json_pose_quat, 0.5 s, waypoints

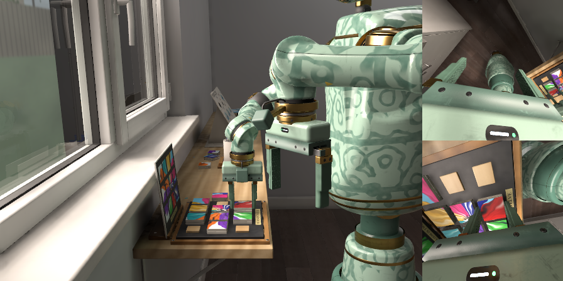R 364 -54 42, 1 0 -100, -100 1 -1, 49. L 259 437 240, 0 0 -100, 57 -82 0, 110. Base. Camera 329 1181 480, 9 -98 -20, -100 -9 -4
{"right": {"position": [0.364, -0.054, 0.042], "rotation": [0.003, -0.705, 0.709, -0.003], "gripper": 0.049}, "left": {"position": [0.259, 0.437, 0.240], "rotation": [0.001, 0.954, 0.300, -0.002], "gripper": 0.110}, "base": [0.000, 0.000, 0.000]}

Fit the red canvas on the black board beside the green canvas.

{"right": {"position": [0.364, -0.055, 0.031], "gripper": 0.039}}
